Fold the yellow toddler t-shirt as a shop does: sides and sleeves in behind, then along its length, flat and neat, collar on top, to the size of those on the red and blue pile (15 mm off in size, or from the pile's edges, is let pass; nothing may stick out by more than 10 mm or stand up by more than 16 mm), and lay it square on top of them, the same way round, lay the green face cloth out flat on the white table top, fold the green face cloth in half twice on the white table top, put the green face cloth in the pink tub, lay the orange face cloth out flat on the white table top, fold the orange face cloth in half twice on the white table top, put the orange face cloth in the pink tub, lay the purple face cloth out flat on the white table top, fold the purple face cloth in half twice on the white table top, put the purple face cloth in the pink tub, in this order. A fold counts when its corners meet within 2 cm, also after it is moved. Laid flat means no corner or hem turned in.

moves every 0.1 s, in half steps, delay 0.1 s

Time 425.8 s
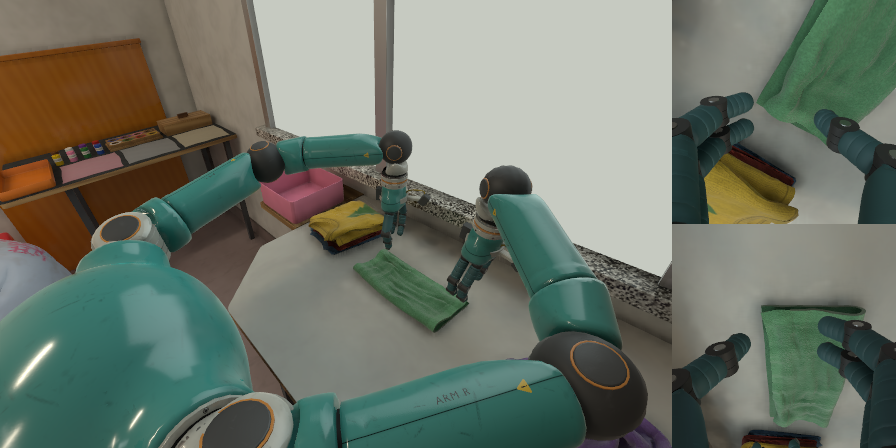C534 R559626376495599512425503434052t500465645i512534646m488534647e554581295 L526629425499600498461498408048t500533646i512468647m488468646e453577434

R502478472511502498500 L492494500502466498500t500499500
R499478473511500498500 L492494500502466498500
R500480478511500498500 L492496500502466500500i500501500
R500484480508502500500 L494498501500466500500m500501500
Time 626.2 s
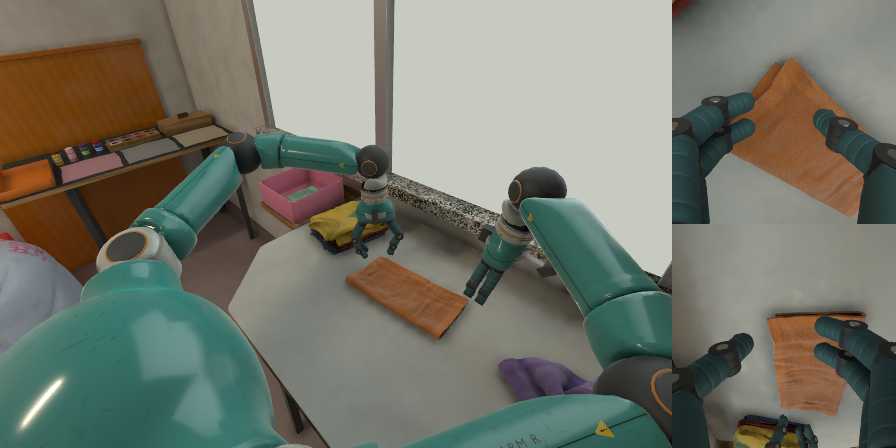C534 R564623370491598518430507428048t500467645i512532647m488532647e563578287 L515634418503600497599496486046t500532646i512469647m488469647e441570433

R505490476505500503500i500501500 L493508496501532496500
R504490478505500503500 L493508496499532496500
R504492478505498503500 L493508496498530498500
R504492478505500503500 L492510498500528498500
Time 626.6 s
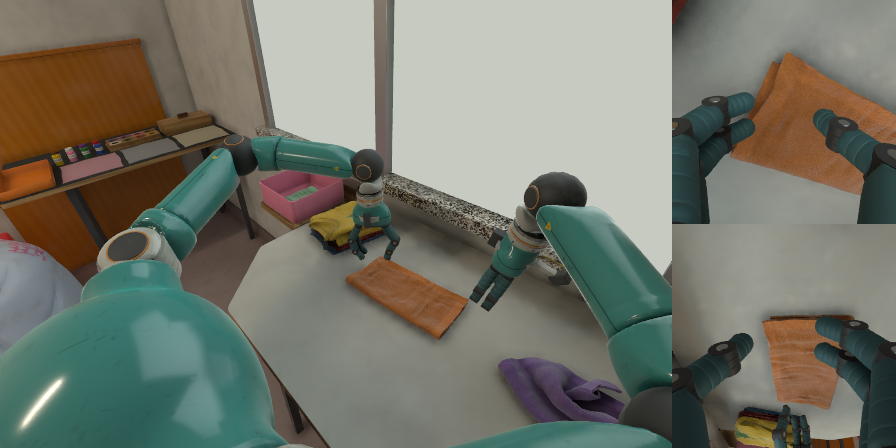C534 R565621366489597522430508429048t500467645i512532647m488532647e564578280 L514636417505600496593494463046t500532646i512469647m488469647e439572435

R504492480505500503500 L495510497500528498500
R504492480505500503500 L495510497500526498500
R504494482505500503500t500499500m500501500 L494508499500524498500
R503494484504500503500 L494508499500524498500
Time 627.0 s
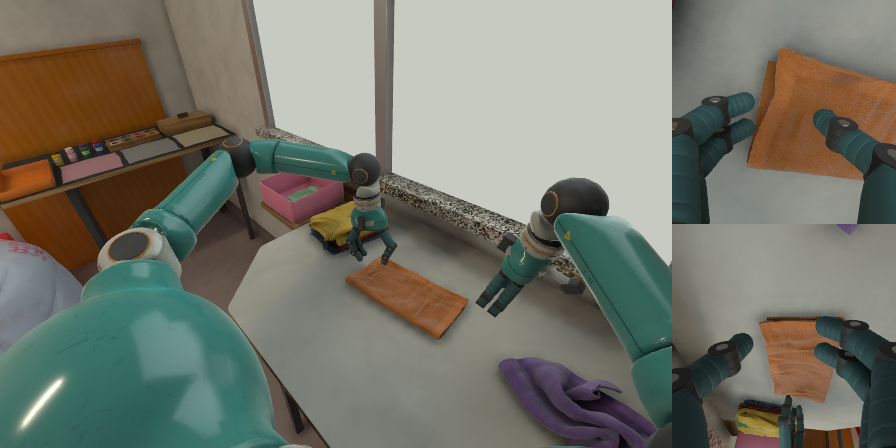C534 R566619361487596526430510429049t500467645i512532647m488532647e565578273 L512638416505600495583493445046t500532646i512469647m488469647e437574436

R503494484504500503500 L496508497498522498500
R503496486504498503500 L496506497498518498500
R502496488 L496506499500514498500
R501496494502500500500 L498504500500508498500
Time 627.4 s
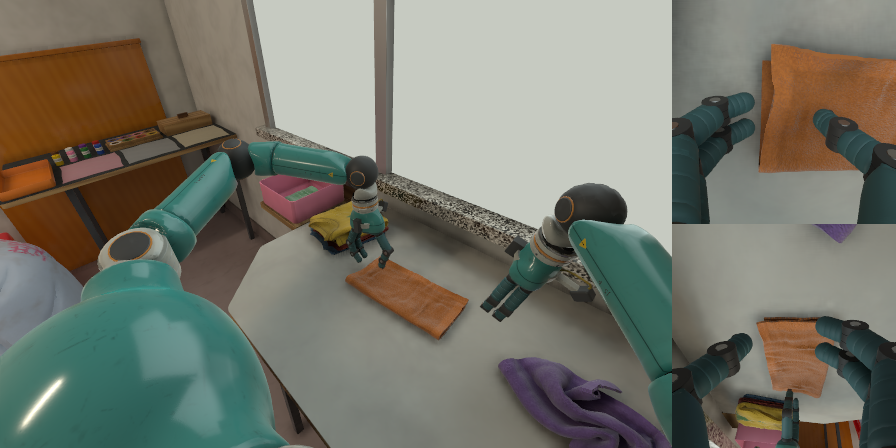C534 R567618358485595529431510429050t500466645i512532647m488533647e565578269 L511639416506600494573491433046t500532646i512469647m488469647e436575437

hold
hold
hold
L500504500
L500508500e502498498
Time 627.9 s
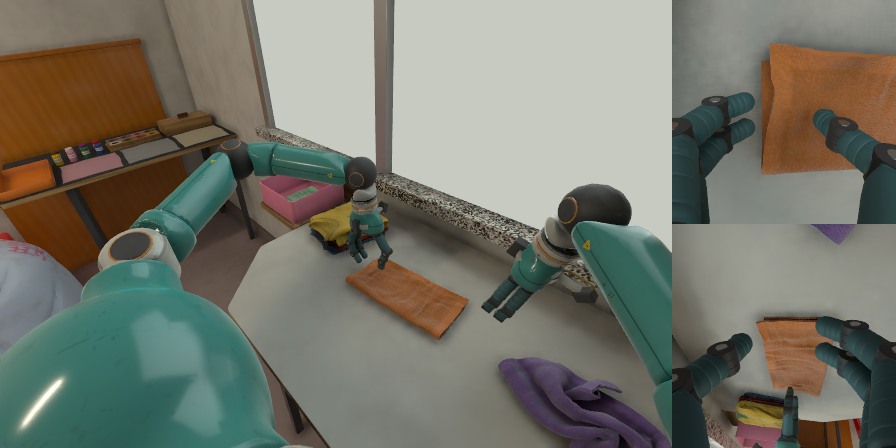C534 R567618358485594529430511429050t500466645i512532647m488533647e565578268 L511640416507600494572491431046t500532646i512469647m488469647e436575437

L498512500e504500499
R500500498 L498514500e500500500
L498516498e502504500
L498516498
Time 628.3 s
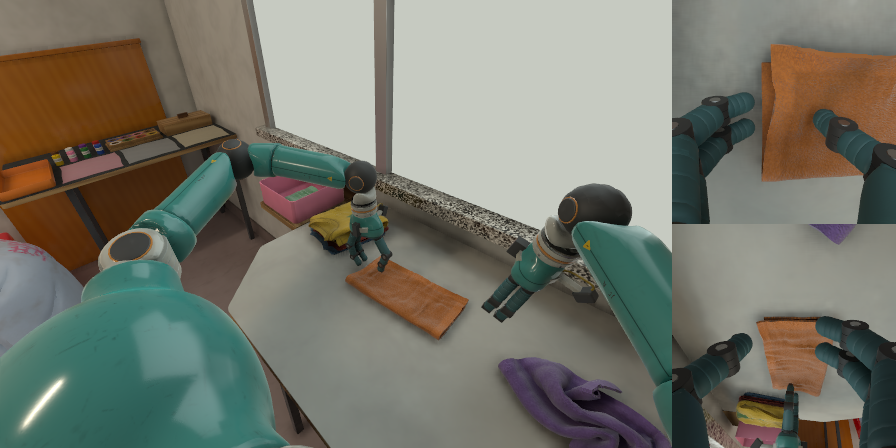C534 R567618358485594529430511429050t500466645i512532647m488533647e565578268 L511643416507600494572491431046t500532646i512469647m488469647e436575437

L500512500
L500510500
hold
hold
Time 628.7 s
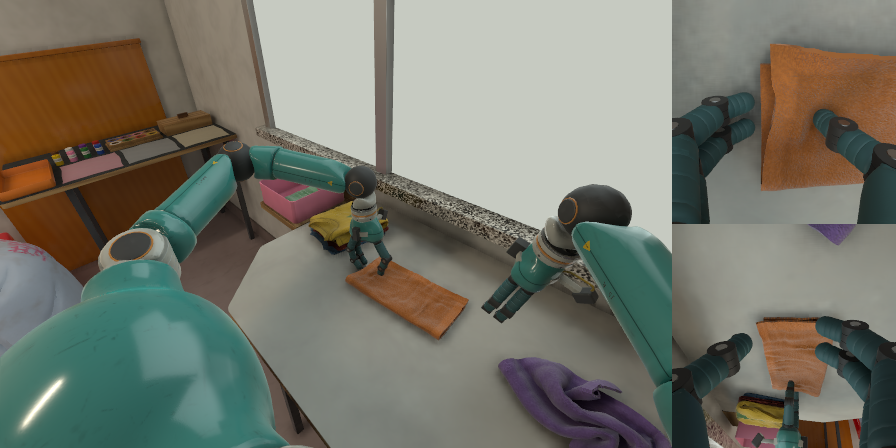C534 R567618357485594529430511429050t500466645i512532647m488533647e565578267 L511645415507600494572491431046t500532646i512469647m488469647e436577437

L502504498t500497500i500503500m500503500
L503504496t500496500
L505502495t500493498i500505499m500506499
L505502495t500492498i500506499m500506499
L505502495t500489497i500509498m500509498
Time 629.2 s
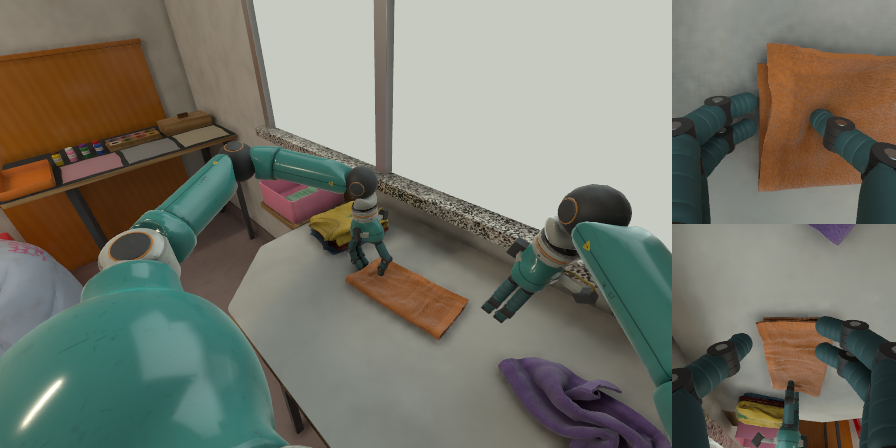C534 R567618357485594529430511429050t500466645i512532647m488533647e565578267 L512645415507600494572491431040t500529645i512472646m488471646e437577437

L505502497t500491498
L505500497t500492499i500507499m500507499
L503500495t500494499i500505499m500505499
L503500495t500495500i500505500m500505500
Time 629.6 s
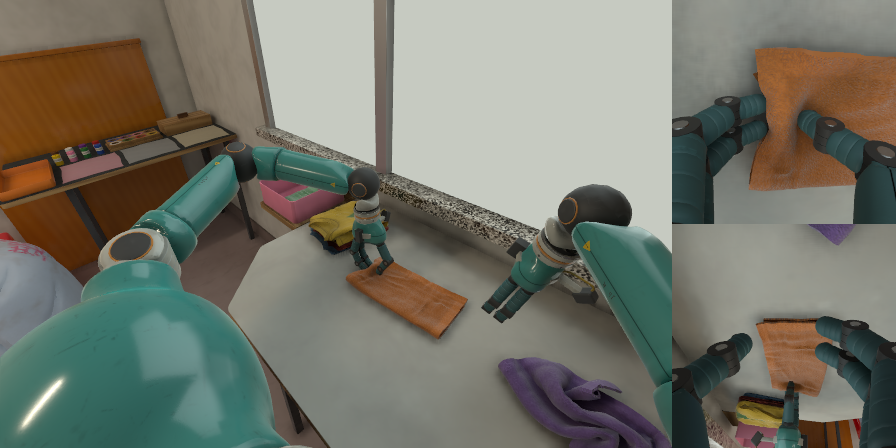C534 R567618357485594529430511429050t500466645i512532647m488533647e565578267 L513645414507600494572491431021t500518643i512480645m488480645e438577436

L505500495t500495499i500505500m500505500
L505500495t500496499
L505500497t500496499i500505499m500505499
Lt500496499
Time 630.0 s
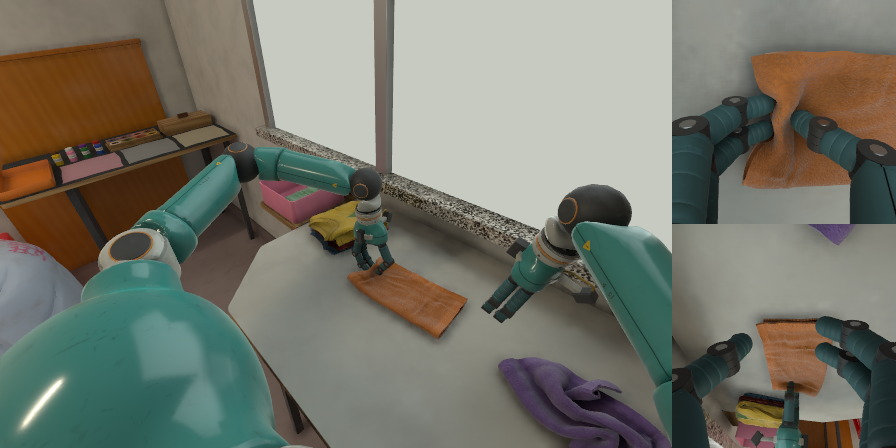C534 R567618358485594529430511429050t500466645i512532647m488533647e565578267 L514645413507600494572491431011t500513642i512485645m488485645e439577436

Li500504499m500504499
Lt500496500i500504500
L500502498m500503500
Lt500496499m500503500
Lt500495499i500505499m500504500
Lt500495498m500505499
Lt500494498
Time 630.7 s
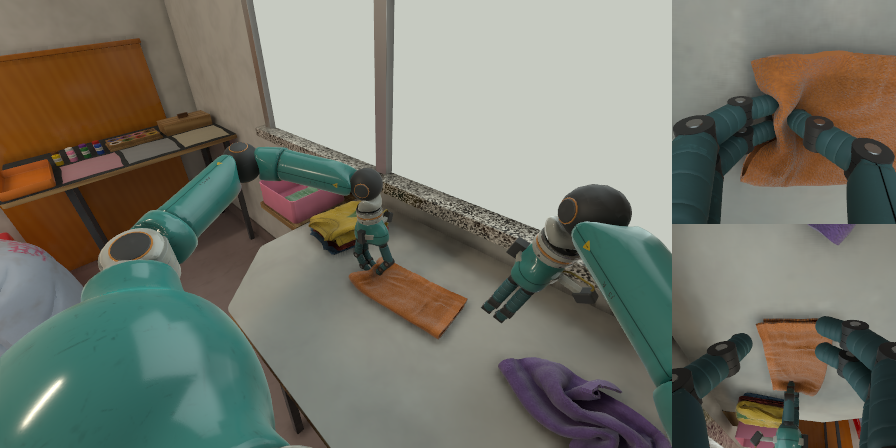C534 R567618357485594529430511429050t500466645i512532647m488533647e565578267 L514645412507600494572491431006t500511643i512488645m488488645e439577436

Li500505499m500505499
hold
Lt500494498
hold
Li500506498
L500502500t500493497m500505498
L502496498
L502488498502500502500
L503480496
L503476495502500502500
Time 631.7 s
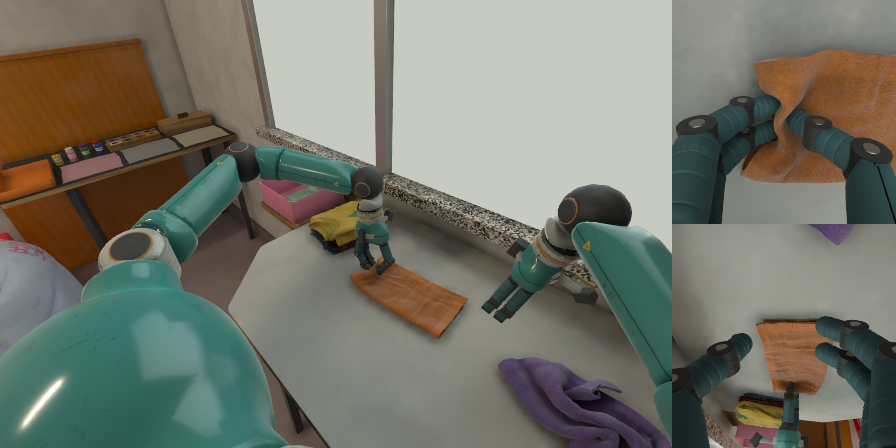C534 R567618358485594529430511429050t500466645i512532647m488533647e565578267 L514644412506600494572492431004t500511644i512489645m488489645e440576435

L505476495502500502500
L507476493504500503500
L508474491
L510474492502500502500
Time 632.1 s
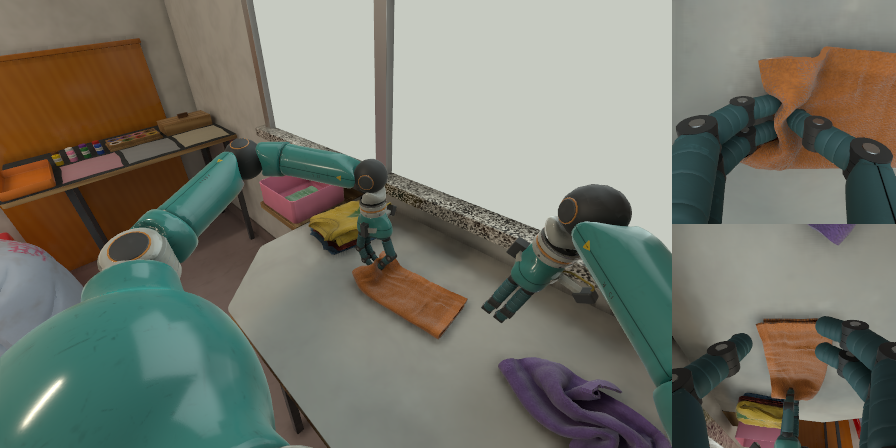C534 R567618358485594529430511429050t500466645i512532647m488533647e565578267 L515639411504600496572494431004t500511644i512489645m488489645e442574434

L513474488502500502500
L513474484504502503500
L516474483504500503500
L518476481504500503500
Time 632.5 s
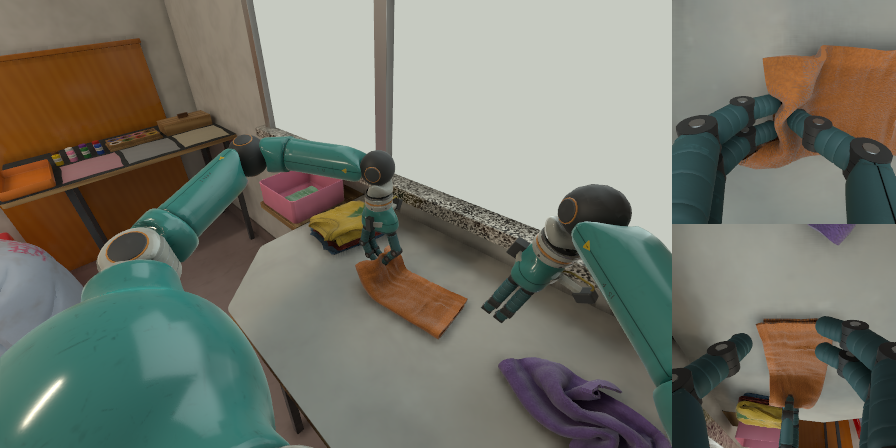C534 R567618358485594529430511429050t500466645i512532647m488533647e565578267 L518633409503600498572496430004t500511644i512489645m488490645e446571432

L520476480504500503500
L520480480
L523482478502500502500
L523482476
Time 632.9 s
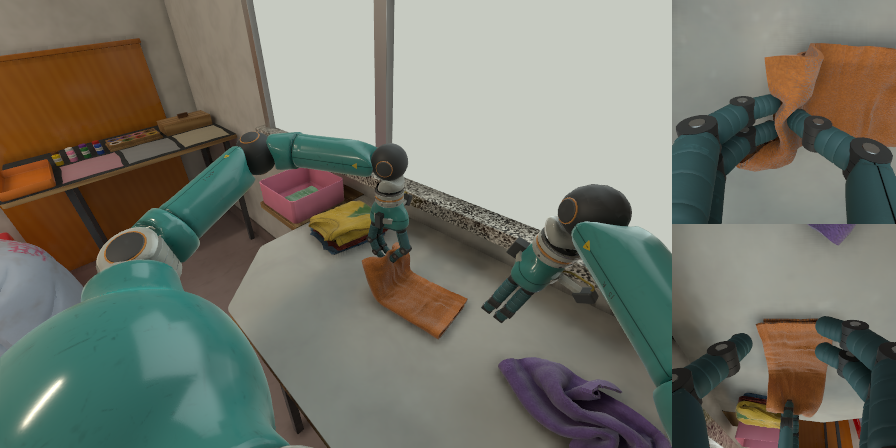C534 R567618357485594529430511429050t500466645i512532647m488533647e565578267 L522628404501600500572499430004t500511644i512489645m488490645e451569428

L524484474
L524486474e525486476
L523490476
L523496476
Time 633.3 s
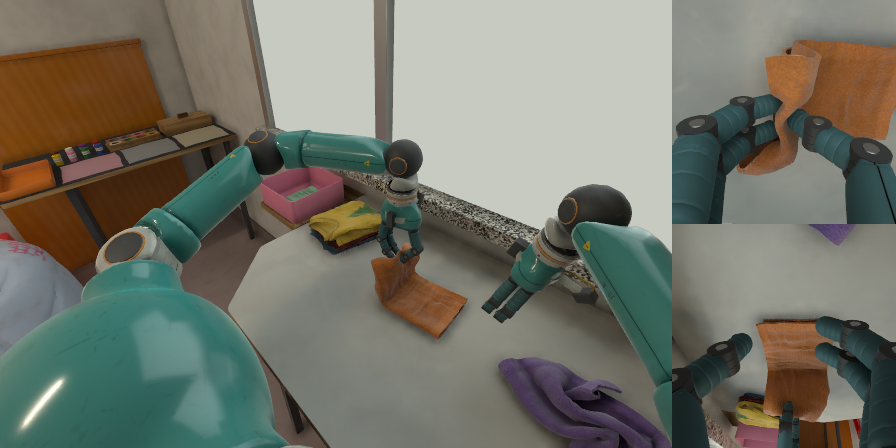C534 R567618358485594529430511429050t500466645i512532647m488533647e565578267 L527624399500600500572500430004t500511644i512489645m488490645e457567423

L523504478
L520512480
L518520481
L518522483
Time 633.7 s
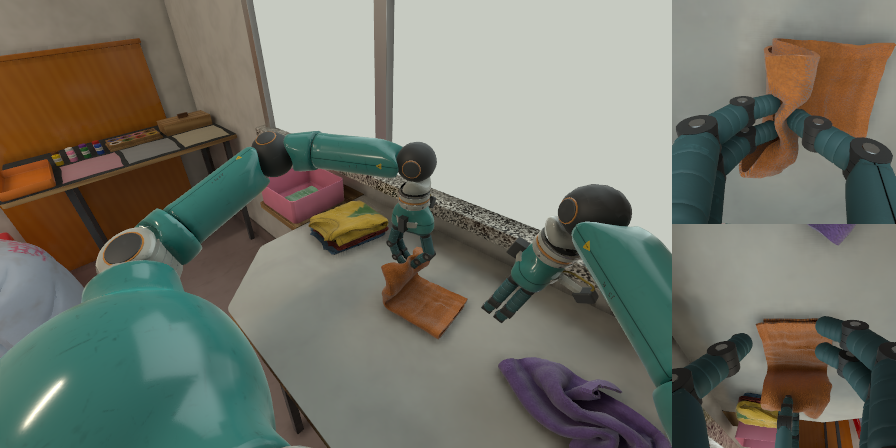C534 R567618357485594529430511429050t500466645i512532647m488533647e565578267 L532625394500600500572500430004t500511644i512489645m488490645e463567419

L515520487
L513520486
L513520488
L510518490
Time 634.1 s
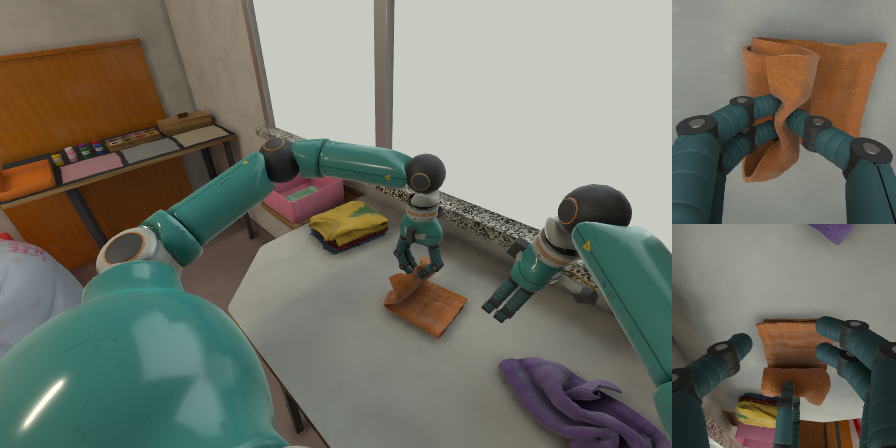C534 R567618357485594529430511429050t500466645i512532647m488533647e565578267 L536629391500600500572500430004t500511644i512489645m488490645e466570416

L508518491
L507516493
hold
hold
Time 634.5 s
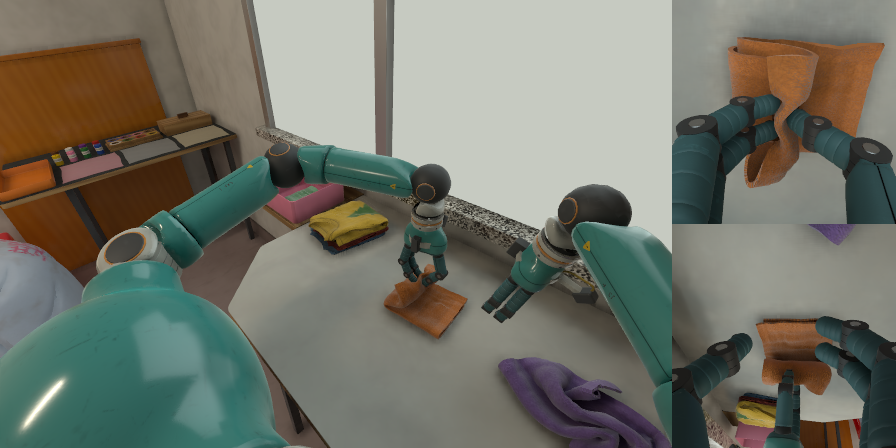C534 R567618358485594529430511429050t500466645i512532647m488533647e565578267 L538633389500600500572500430004t500511644i512489645m488490645e468572415

hold
hold
L503500496
L505502493
L510502490
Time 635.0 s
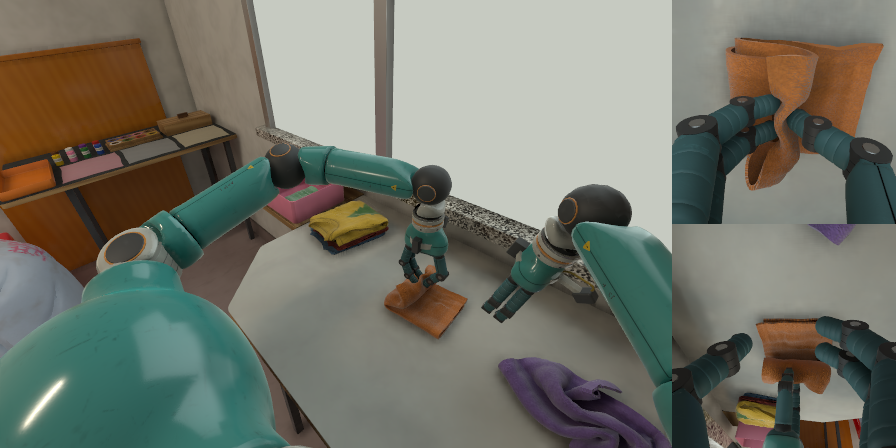C534 R567618358485594529430511429050t500466645i512532647m488533647e565578267 L538633389500600500572500430004t500511644i512489645m488490645e469572414

L510502490
L508502489
L507502493
L505500497
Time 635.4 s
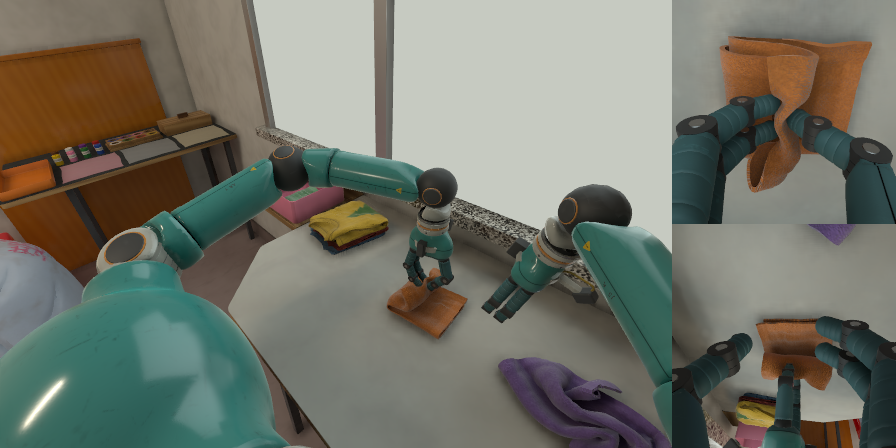C534 R567618357485594529430511429050t500466645i512532647m488533647e565578267 L540634387500600500572500430004t500511644i512489645m488490645e471572412

hold
hold
L505500497
L507502495
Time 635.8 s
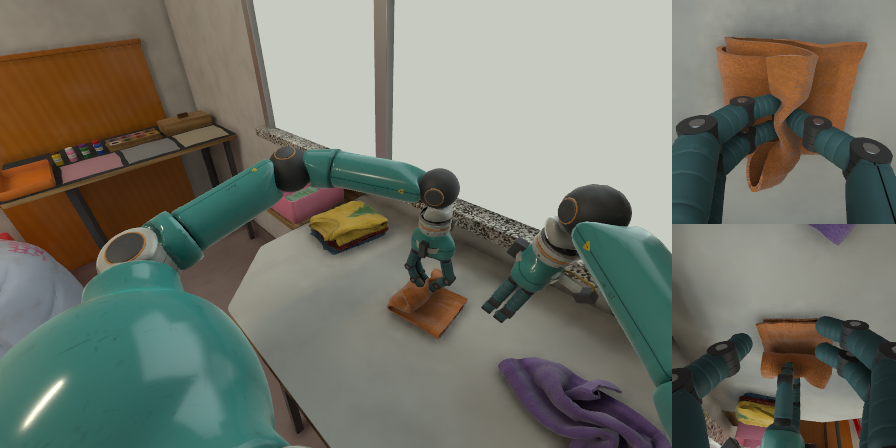C534 R567618358485594529430511429050t500466645i512532647m488533647e565578267 L541634386500600500572500430004t500511644i512489645m488490645e471573412

L509502494
L509500496
hold
hold
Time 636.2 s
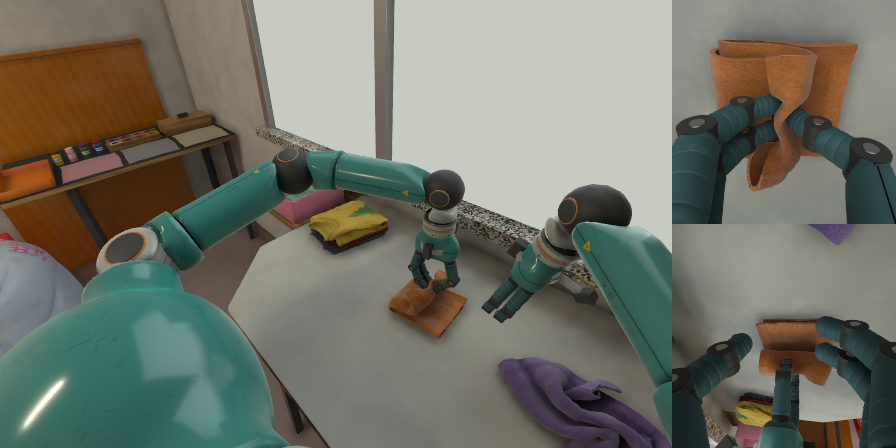C534 R567618357485594529430511429050t500466645i512532647m488533647e565578267 L543634385500600500572500430004t500511644i512489645m488490645e473573410

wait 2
L502506498
L505510497
L505514497
L505516495
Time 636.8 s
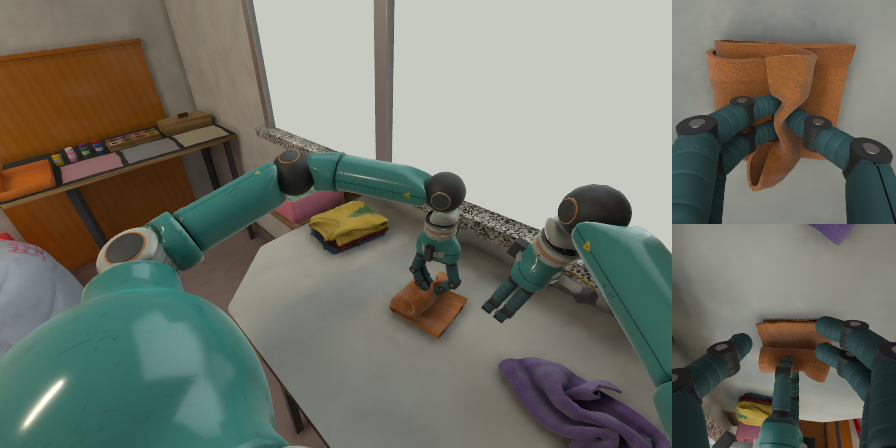C534 R567618357485594529430511429050t500466645i512532647m488533647e565578267 L543635385500600500572500430004t500511644i512489645m488490645e473574409

L505516495
L505516495
L505514495
L503512495
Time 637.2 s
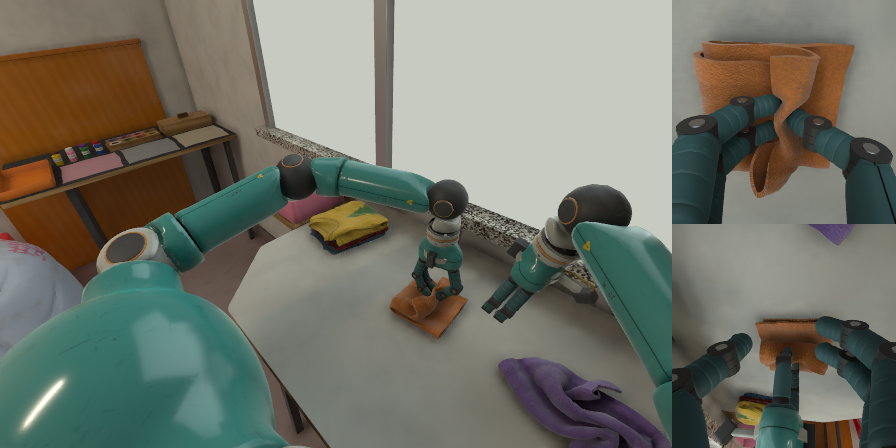C534 R567618357485594529430511429050t500466645i512532647m488533647e565578267 L544639384500600500572500430004t500511644i512489645m488490645e475575408

L503506496t500496499i500503499m500502500
L505502497t500503501i500497501m500497501
L505500495t500508502i500494502m500493502
L505500495t500508501i500493501m500493501
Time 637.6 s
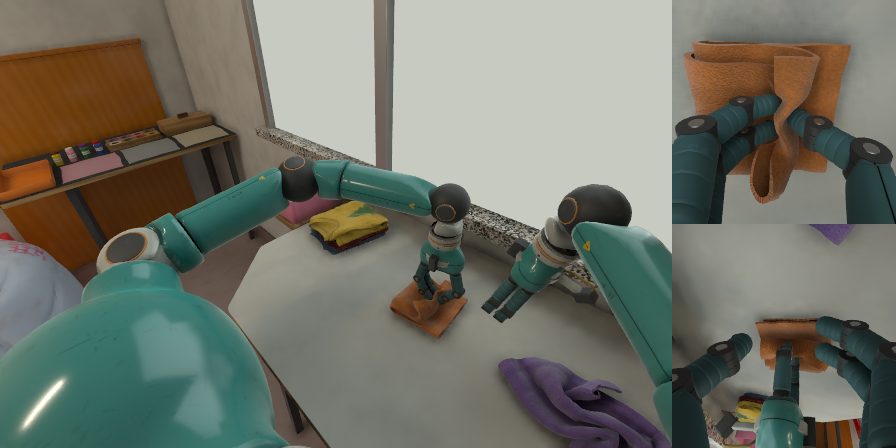C534 R567618358485594529430511429050t500466645i512532647m488533647e565578267 L545640383500600500572500430007t500512644i512488646m488488646e475576407

L505500495t500510501i500491501m500491501
Lt500505500i500495500
L503500496t500505500i500494500m500494500
L505500495t500503500
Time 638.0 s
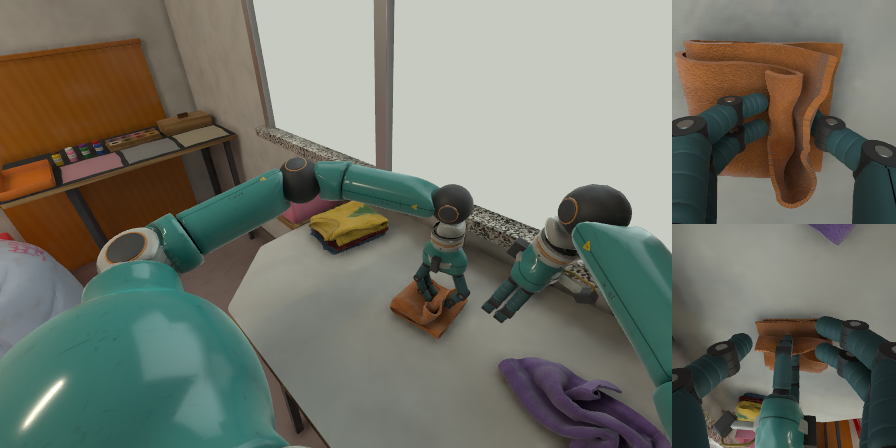C534 R567618357485594529430511429050t500466645i512532647m488533647e565578267 L546640382500600500572500430026t500522645i512479647m488479647e476577406

L505500495t500504500i500495500m500496500
L505500497t500504500m500497500
L505500497t500505500i500495500m500495500
L503500495
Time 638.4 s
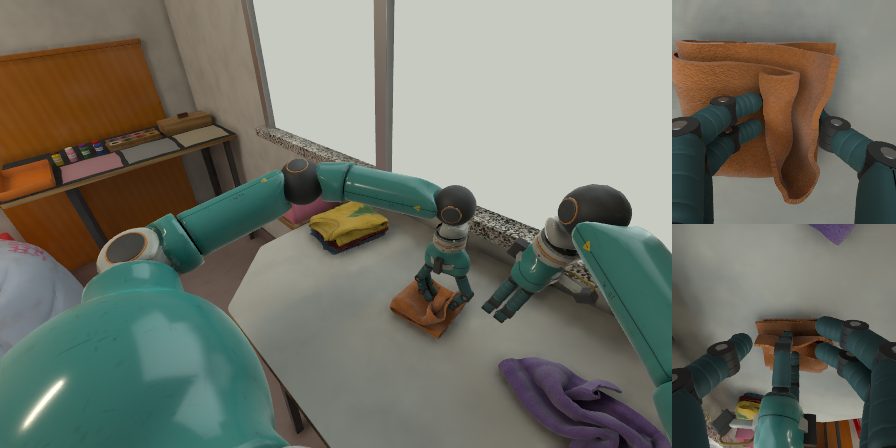C534 R567618357485594529430511429050t500466645i512532647m488533647e565578267 L547640381500600500572500430035t500527645i512475647m488475647e477577405

L503500495t500505500i500495500m500495500
L505500497
L505500497t500505500i500495500m500495500
L505500495
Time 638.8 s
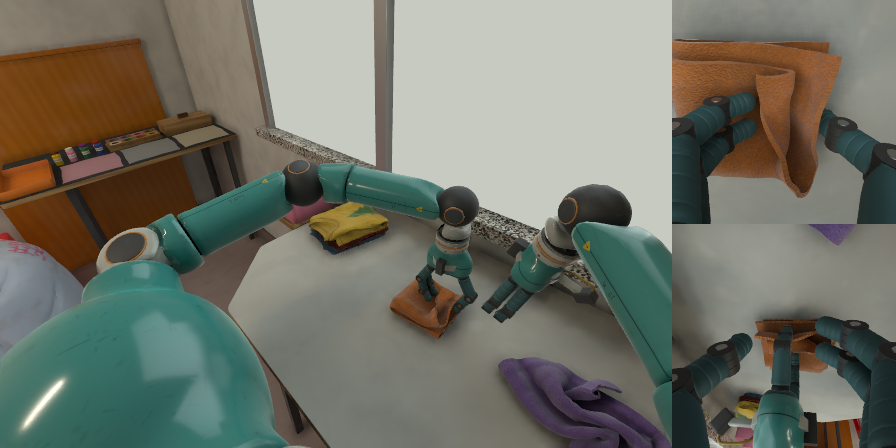C534 R567618357485594529430511429050t500466645i512532647m488533647e565578267 L548640380500600500572500430045t500532646i512470647m488470647e478577404

L503500495t500505500i500495500m500494500
L503500496m500496500
L505500497t500506500i500494500m500494500
L505500497t500504500m500496500
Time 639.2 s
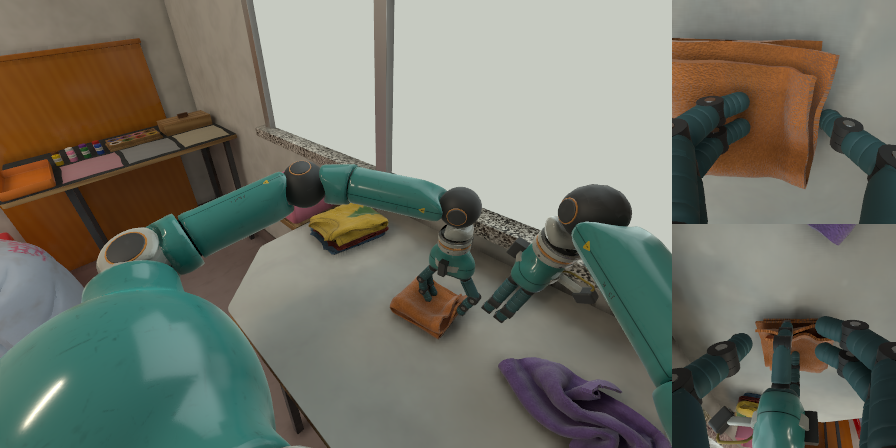C534 R567618357485594529430511429050t500466645i512532647m488533647e565578267 L549640379500600500572500430055t500537645i512465647m488465647e479577403

hold
hold
hold
L500492500i500501500
L500482500t500499500m500501500
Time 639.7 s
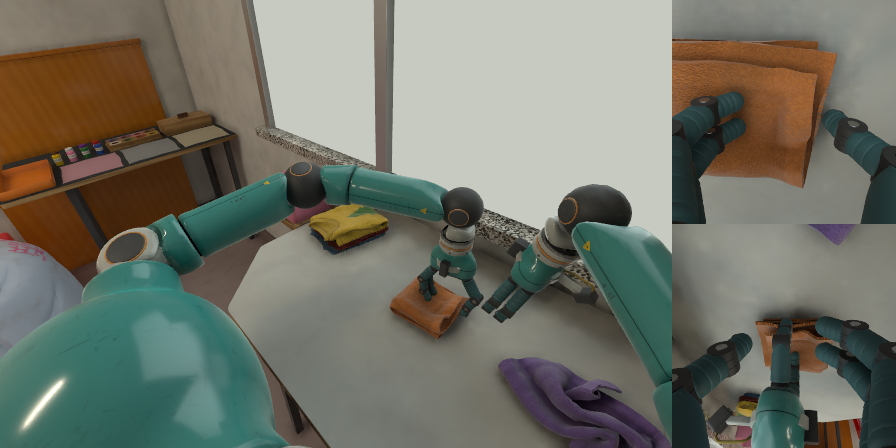C534 R567618358485594529430511429050t500466645i512532647m488533647e565578267 L549640379500600500572500430061t500540645i512461647m488461647e479577402

L500474500t500495499i500504499m500504499
L500474500t500492499i500506499m500506499
L498478502498500498500t500499500i500501500m500501500
R500500502t500501500i500499500m500499500 L495480503496500497500t500500501i500500501m500500501
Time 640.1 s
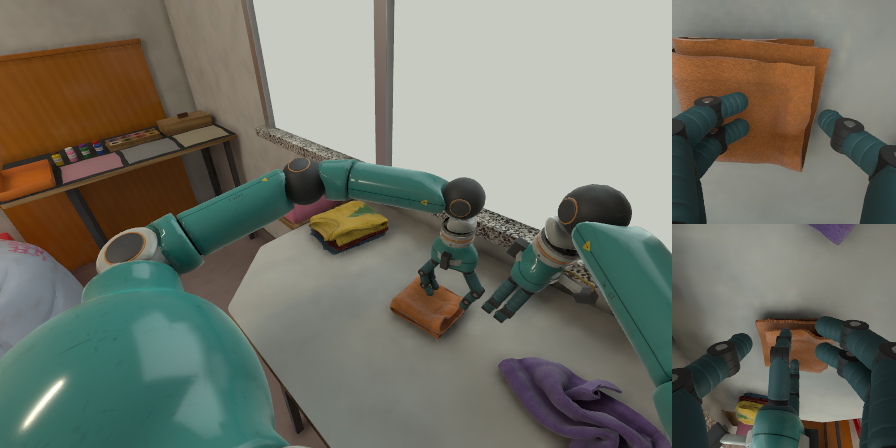C534 R567618357485594529430511429050t500466645i512532647m488533647e565578267 L549635379500600500572500430052t500535645i512465646m488465646e479575401

R496502507498500500500 L486482509496500497500t500502501
R495506515496500497500m500499500 L479482514495500495500t500499500i500501500
R492508521495500497500t500504500i500497500m500497500 L471484521495500495500t500499500m500501500
R491508525495500497500t500503500m500497500 L464486526495500497500
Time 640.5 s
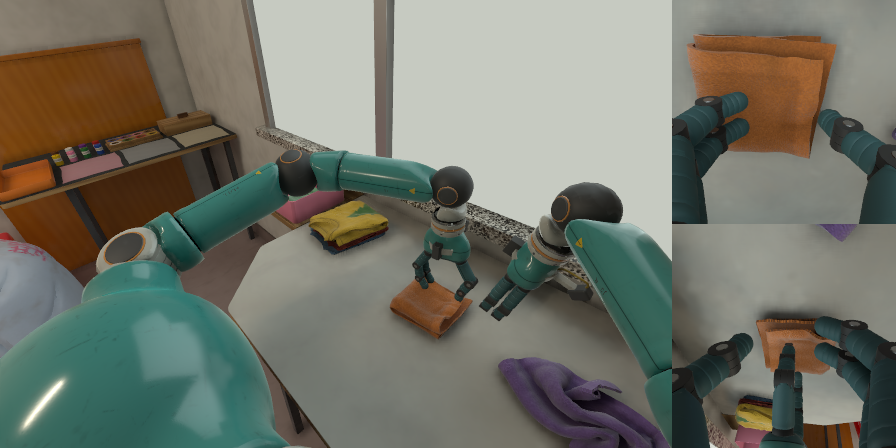C534 R566619360486595528430510429048t500467645i512532647m488532647e565578270 L546631381504600497572495430054t500536646i512465647m488464647e475573407

R491510527495502497500t500503500 L462490525495500497500t500496499i500503499m500504499
R489512526495502497500t500503500i500497500m500497500 L462492525495500495500t500498500i500503500m500503500
R488514528493500496500 L464496526495500495500t500497500m500503500e455490542
R488514530493500495500t500506499i500495499m500495499 L467498524495500495500i500502500m500502500
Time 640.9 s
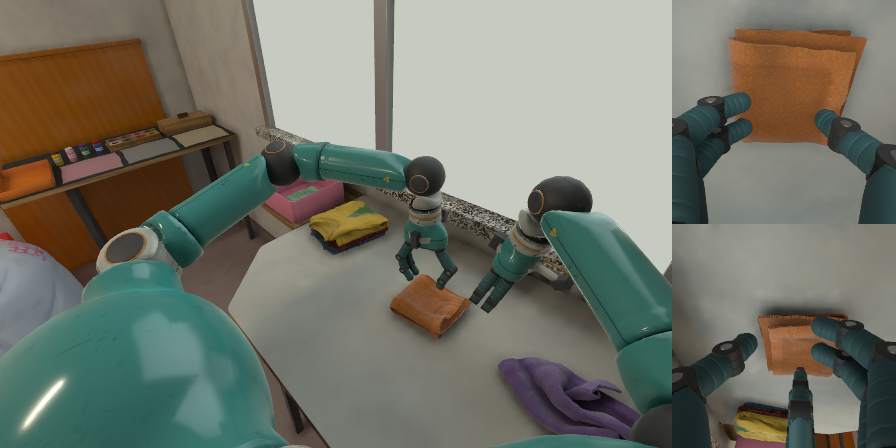C534 R564621365488597523430509429041t500471645i512528647m488529647e565579277 L538628386507600493571490431049t500533645i512467646m488467647e466571417

R486514532493500495500t500501500i500499500m500499500 L469500522493500495500t500497500i500502500m500502500
R486516530491502494500t500504499i500497499m500497499 L469502520493500495500t500499500i500502500m500502500
R486516532491502496500t500501500i500498500m500498500 L472502519495500495500t500497500i500503500m500503500
R486516530493500496500t500502500i500499500m500499500 L474500517495500495500t500499500i500502500m500502500
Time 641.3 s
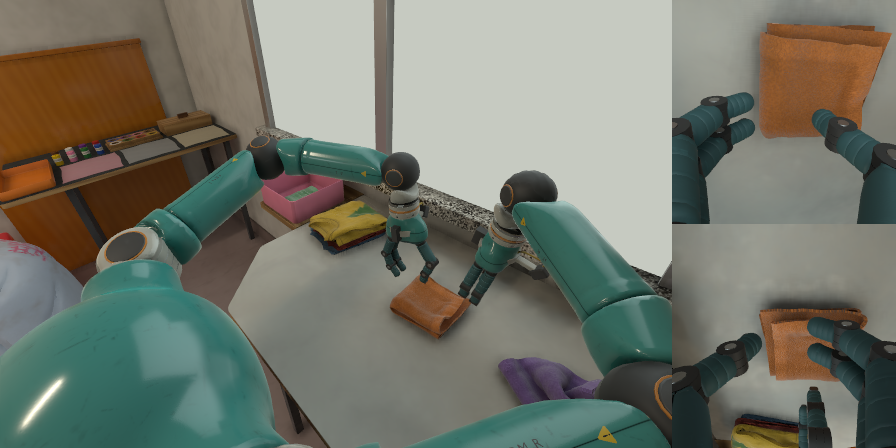C534 R561624372493598517430507429035t500474645i512526646m488526646e563578286 L531629391512599489571484431045t500531645i512469646m488469647e457571425

R486516528492500498500t500505499i500497500m500497500 L476502518495500495500t500496500i500502500m500503500
R486516528492500498500t500503501i500496501m500496501 L476504516495500497500t500499500i500501500m500501500
R486516528493500496500 L479504512496500497500t500501500
R487516526493500496500t500502500i500499500m500498500 L484504511496500497500t500501500
